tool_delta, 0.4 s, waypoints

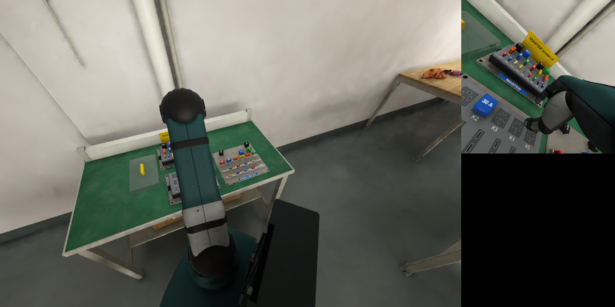R -206 715 641, 1 100 0, -28 0 96, 23, tips 15 21 124, 16 73 125, 6 44 74. Base. Head -68 46. Camera 1618, 0 72 69, 100 0 0

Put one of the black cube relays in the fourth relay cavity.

R352565507500501530501t500500500i499500500m500500500 B500500500 E501500
